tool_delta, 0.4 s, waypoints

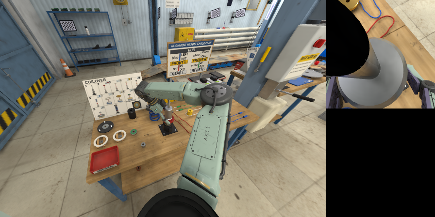R 37 502 494, 58 81 -3, -16 7 -98, 78. Base. Head 17 41. Camera 623, 0 66 76, 100 0 0

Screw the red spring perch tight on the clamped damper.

R498501500499499502513 B500500500 E499500
